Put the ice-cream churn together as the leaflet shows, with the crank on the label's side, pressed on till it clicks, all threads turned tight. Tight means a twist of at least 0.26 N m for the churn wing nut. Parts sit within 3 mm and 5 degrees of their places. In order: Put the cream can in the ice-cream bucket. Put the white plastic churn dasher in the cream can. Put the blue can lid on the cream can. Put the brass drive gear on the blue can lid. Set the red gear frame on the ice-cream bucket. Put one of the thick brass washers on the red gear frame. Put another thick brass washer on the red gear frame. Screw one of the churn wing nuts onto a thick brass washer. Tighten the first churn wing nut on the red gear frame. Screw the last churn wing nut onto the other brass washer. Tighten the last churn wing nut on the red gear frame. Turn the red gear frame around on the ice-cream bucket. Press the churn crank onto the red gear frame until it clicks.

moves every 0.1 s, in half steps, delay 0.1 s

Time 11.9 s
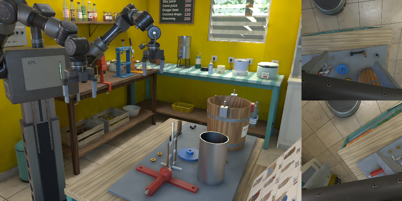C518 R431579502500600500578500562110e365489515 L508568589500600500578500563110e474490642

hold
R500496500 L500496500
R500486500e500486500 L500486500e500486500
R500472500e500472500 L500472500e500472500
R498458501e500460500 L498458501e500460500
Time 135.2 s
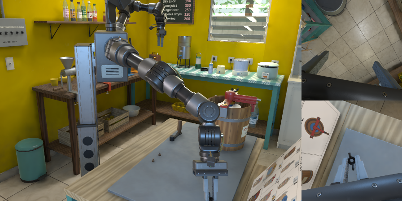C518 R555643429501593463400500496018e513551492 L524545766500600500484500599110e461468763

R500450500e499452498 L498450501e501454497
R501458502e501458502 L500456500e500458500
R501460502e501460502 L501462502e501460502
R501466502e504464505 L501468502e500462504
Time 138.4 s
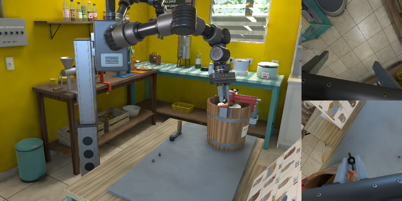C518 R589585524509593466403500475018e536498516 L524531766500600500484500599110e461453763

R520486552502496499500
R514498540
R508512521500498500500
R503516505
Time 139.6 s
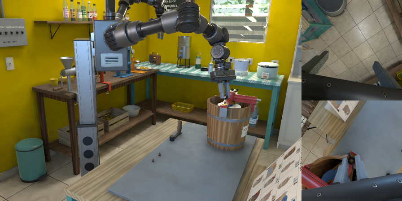C518 R593585535510594466404501473018e542495526 L524531766500600500484500599110e461453763

R500510500498500501500
R500512500
R501512502
R503510501499500498500
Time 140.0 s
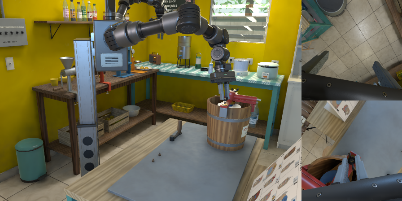C518 R593587535510593466404500473018e542496527 L524531766500600500484500599110e461453763

R500510500
R500512500
R500512500
R500512500
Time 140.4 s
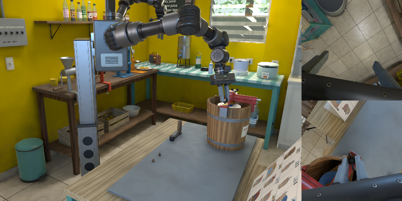C518 R593589535510593465404501473018e543498527 L524531766500600500484500599110e461453763

R500512500
R500500500
hold
hold
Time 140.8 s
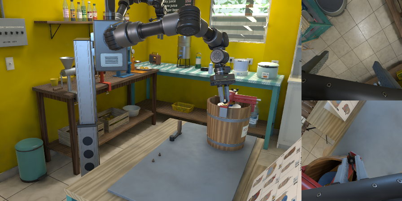C518 R593590535510593465404500473018e543498527 L524531766500600500484500599110e461453763

hold
hold
hold
R500500500500516500500
R498500501500532500500
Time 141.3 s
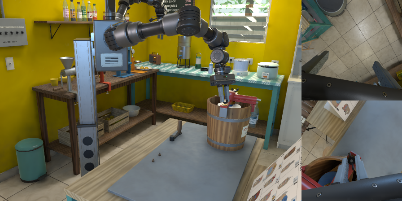C518 R593590535510593465404501474018e543498527 L524531766500600500484500599110e461453763

R498500501502538499500e516502530
R499500503502538499500e516496534
R501500502500538500500
R500500500500540500500
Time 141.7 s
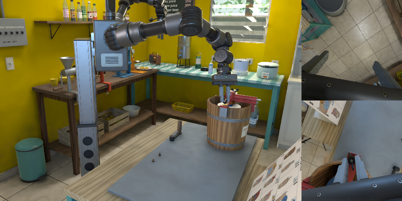C518 R593590535500593463400500500018e546498532 L524531766500600500484500599110e461453763

R500500500502538499500
R498500501500538500500e510504526
R498500501500538500500
R500500500500536500522e511506528
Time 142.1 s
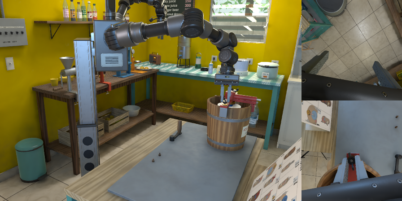C518 R593590535490593465404500528018e548500538 L524531766500600500484500599110e461453763

R500500500500524500500
hold
hold
R499500498502498499500
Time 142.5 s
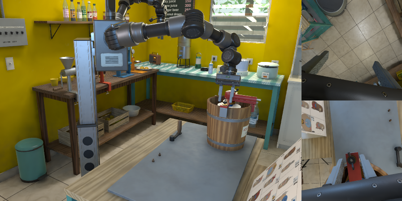C518 R593590535485593467409500542040e550501542 L524531766500600500484500599110e461453763

R499498498513498494500
R500494500524500491500
R500492500532500487500
R499492498533498485500
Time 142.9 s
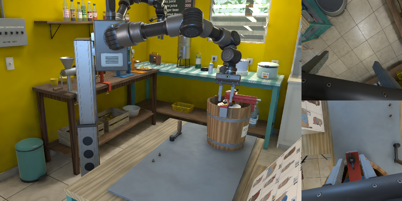C518 R593589535489597477409500541040e547500535 L524531766500600500484500599110e461453763

R499492498533498485500
R500492500530500488500
R501494502519500493500
hold
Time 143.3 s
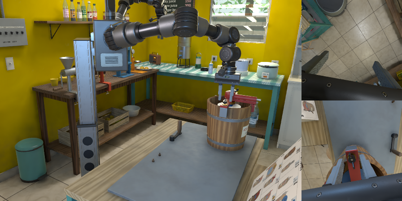C518 R593588535499600499409500540040e539499519 L524531766500600500484500599110e461453763

R502500504502500499500
hold
hold
R497500499500502500500
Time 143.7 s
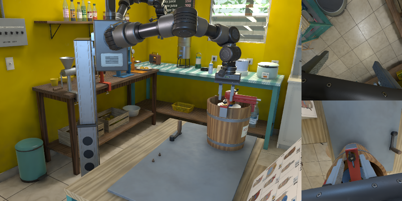C518 R593588535500600501408500540040e537500517 L524531766500600500484500599110e461453763

R500500500
R517500512500494500500
R535500523500486500500
R542500520500484500500
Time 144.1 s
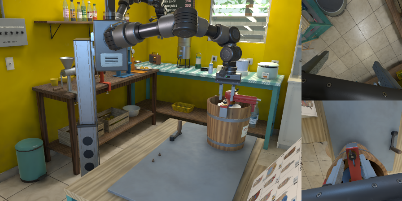C518 R595588537500600501408500538040e538500518 L524531766500600500484500599110e461453763

R541500507500484500500
R532500487500484500500
R525500473499484498500
R512502459499484498500
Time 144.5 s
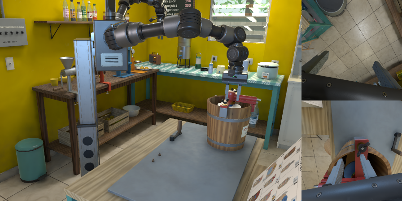C518 R602588537499600501404499527040e544501527 L524531767500600500484500599110e461453763

R497502455499484498500
R481502460500486500500
R470500470500486500500
R464500490500484500500
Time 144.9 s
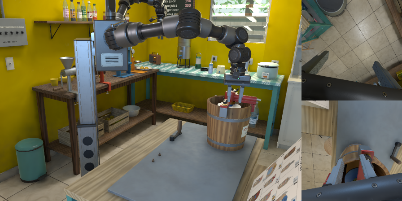C518 R601588530500600501401500517040e542501524 L524531766500600500484500599110e461453763

R463500511500484500500
R470500530498484501500
R478498543498484501500
R495498551500484500500
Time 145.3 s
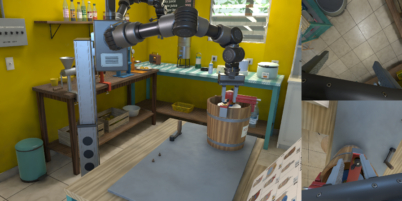C518 R595588532500600500400500505039e538499518 L524531766500600500484500599110e461453763

R509498551501486502500
R524500542501486502500
R533500524500486500500
R537500503502484499500
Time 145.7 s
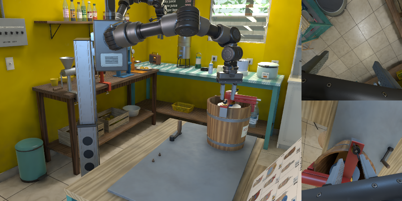C518 R597588540499600500400499495040e541499523 L524531766500600500484500599110e461453763

R534500484502484499500
R524502467500486500500
R514502458499486498500
R497502457499484498500e492512479
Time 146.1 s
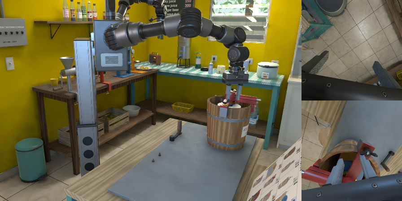C518 R603588536499600500402499482040e544500529 L524531767500600500483500599110e461453763

R484500461500484500500
R469500477500484500500
R464500495499484498500
R460500514500486500500
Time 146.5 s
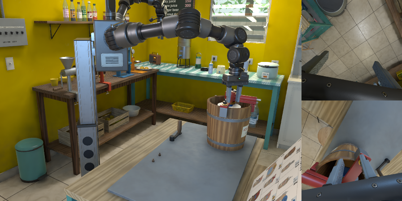C518 R600588532500600501404500472039e542501523 L524531766500600500483500599110e461453763

R463500530500486500500
R477498544500484500500
R489500552501484502500
R507500548501484502500
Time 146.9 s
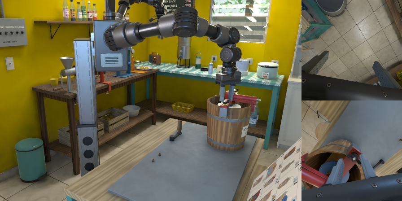C518 R594588537500600500407500462040e538499518 L524531766500600500484500599110e461453763

R521500536500486500500
R533500518500486500500
R539500499500484500500
R536500479500484500500
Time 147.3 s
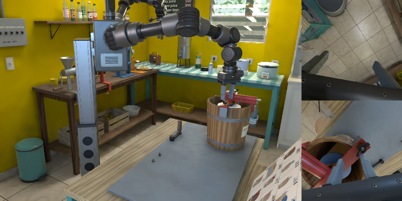C518 R599588543499600500413499451040e543500527 L524531766500600500484500599110e461453763

R529500467500484500500
R513500461499486498500
R496502462499486498500
R490500474
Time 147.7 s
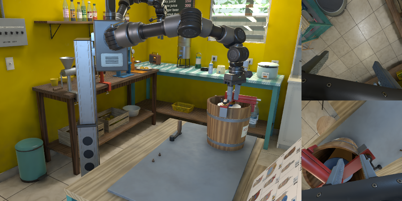C518 R603588537500600500418500443040e544500529 L524532767500600500483500599110e461453763

hold
R498500496500500500500
hold
hold
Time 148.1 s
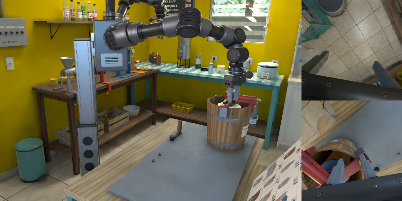C518 R602589535500600500419500441040e543500526 L524531766500600500483500599110e461453763

R487500491500502500500
R471500485500504500500
R458500495500506500500
R458500513500506500500
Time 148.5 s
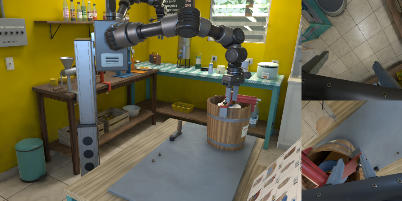C518 R599589534500600500418500442039e541500523 L524532767500600500484500599110e461453763

R467498533
R482498546499504503500
R502498547501506502500
R522500538501506502500
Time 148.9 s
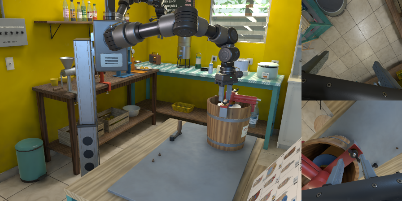C518 R593589540500600500416500445040e539499519 L524531766500600500484500599110e461453763

R536502516500506500500
R544500499500506500500
R540500477
R532500461502504499500
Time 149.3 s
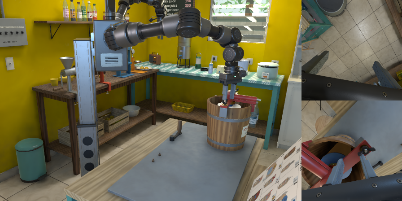C518 R600589542499600500414499449040e543500526 L524531766500600500484500599110e461453763

R515502451499506498500
R497502451499506498500
R477502465500504500500
R463500482500504500500
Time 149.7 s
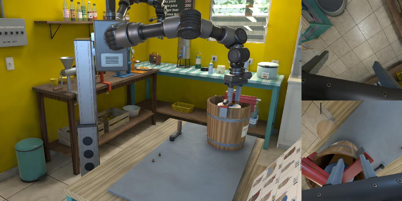C518 R602589534500600500412500452039e544502527 L524531767500600500483500599110e461453763

R460500504500506500500
R461498521500506500482
R468498517
R477500507501512502500
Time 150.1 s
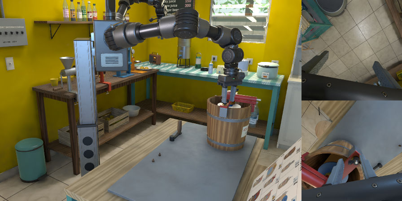C518 R594589534500600500410500456026e538501518 L524531766500600500484500599110e461453763

R488506503501548502500
R492512502501586502500
R496510502500604500500
R498510501500602500500e501516497
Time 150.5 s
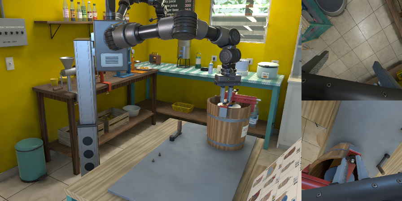C518 R593590535500600500400500504021e537504516 L524531766500600500484500599110e461453763

R499510503501592502500e501502502
R499510503501578502500e501500502
R500510504501562502500
R500510504500546500497
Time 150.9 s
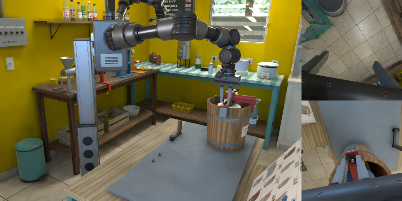C518 R593590534500600500416500554022e537504516 L524531766500600500484500599110e461453763

R502510504502536499509
R502510504502530499500
hold
R502510504501510502500
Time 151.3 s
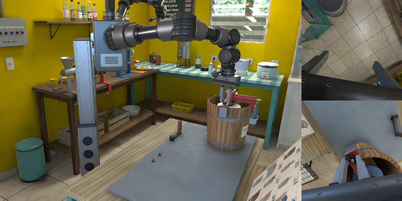C518 R593590534500600500430500571022e537505515 L523531766500600500484500599110e461453763

hold
hold
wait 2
R502508504502504499513
Re500496500
